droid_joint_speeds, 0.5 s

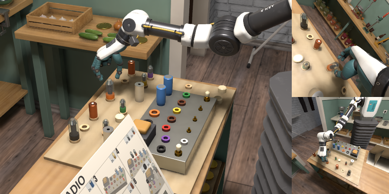R joints 38 30 53 38 -61 -25, 585 -489 111, 0 0 -100, 100 7 0, 42, tips 14 18 124, 24 75 125, 6 75 125, -10 40 66, -21 39 60. Torso joints 458. Base. Camera 483 873 882, -2 -85 -53, -100 2 0

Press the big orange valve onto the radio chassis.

[0.06, -0.05, -0.26, 0.02, 0.17, -0.14, 0.67, 0.002, 0.010, 0.000, 0.000, -0.010, 0.000, 0.000, -0.010, 0.000, 0.000, 0.000, 0.000, 0.000, 0.000, 0.000, 0.000, 0.000, 0.000, 0.000]
